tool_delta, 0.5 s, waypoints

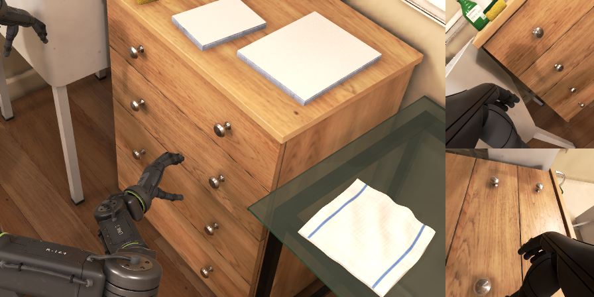R -19 1098 937, 81 45 37, -15 -46 88, 70, tips 12 -2 104, 18 81 106, 3 81 105, -10 81 102, -24 82 89. L -400 974 1228, 0 100 0, -77 0 -64, 81, tips 13 10 103, 18 -89 104, 3 -90 105, -11 -90 102, -24 -88 86. Camera 1214, 6 72 69, 100 -8 0

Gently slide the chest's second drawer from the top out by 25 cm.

R521475568452463462501t500500500i500500500m500500500r500500500l500500500 L500500501
